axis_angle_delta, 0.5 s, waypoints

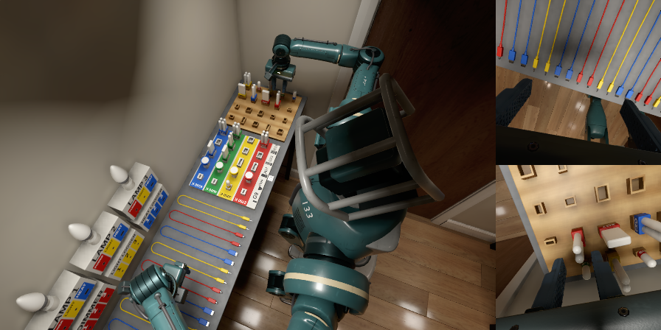R 310 -539 138, 0 0 -100, 99 -12 0, 32. L 394 314 234, 0 0 -100, 0 -100 0, 110. Base. Camera 169 322 1045, 16 -46 -87, -96 -27 -4

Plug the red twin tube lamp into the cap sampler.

right position: 0.0 0.1 -8.7; rotation: -0.38 -0.67 0.64 0.7
left position: 0.0 0.0 0.0
base: 0.0 0.0 0.0
